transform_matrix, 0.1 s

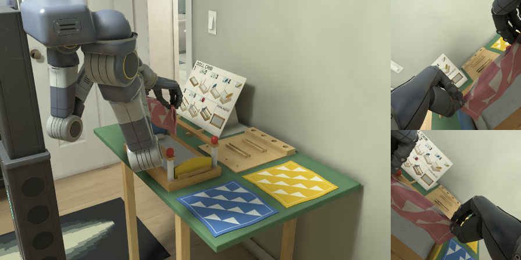R 399 96 291, 26 0 -97, 95 17 25, 0, tips 16 42 122, 20 58 125, 4 57 124, -13 53 122, -28 55 109. L 399 281 291, 29 -1 -96, -94 17 -29, 0, tips 17 -30 124, 20 -44 123, 5 -44 124, -12 -47 122, -28 -49 109. Base. Camera -255 -1103 783, 49 78 -40, 84 -54 0
right matrix: -0.165 0.952 0.258 0.399 0.985 0.171 0.001 0.096 -0.043 0.255 -0.966 0.291; gripper: 0.000; thumb: 0.016 0.042 0.122; index: 0.020 0.058 0.125; middle: 0.004 0.057 0.124; ring: -0.013 0.053 0.122; little: -0.028 0.055 0.109
left matrix: -0.169 -0.940 0.295 0.399 -0.985 0.173 -0.011 0.281 -0.041 -0.292 -0.955 0.291; gripper: 0.000; thumb: 0.017 -0.030 0.124; index: 0.020 -0.044 0.123; middle: 0.005 -0.044 0.124; ring: -0.012 -0.047 0.122; little: -0.028 -0.049 0.109
base: 0.000 0.000 0.000

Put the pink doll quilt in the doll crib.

right matrix: -0.165 0.954 0.250 0.398 0.986 0.169 0.005 0.096 -0.038 0.247 -0.968 0.281; thumb: 0.017 0.054 0.118; index: 0.020 0.048 0.122; middle: 0.004 0.054 0.123; little: -0.028 0.056 0.109
left matrix: -0.170 -0.943 0.286 0.398 -0.985 0.175 -0.008 0.280 -0.043 -0.283 -0.958 0.282; thumb: 0.017 -0.047 0.119; index: 0.019 -0.037 0.120; middle: 0.005 -0.041 0.122
